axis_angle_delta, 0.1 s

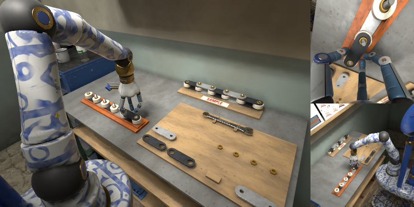R 441 165 64, 1 0 -100, 100 1 1, 28, tips 0 -43 147, 10 5 146, -10 6 146. Base. Camera 29 -342 542, 61 54 -58, 63 -78 -7

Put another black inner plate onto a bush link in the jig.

position: -0.1 -0.8 1.9; gripper: 2.8; thumb: 0.0 -0.1 0.0; index: 0.0 0.0 0.0; middle: 0.0 0.0 0.0
base: 0.0 0.0 0.0
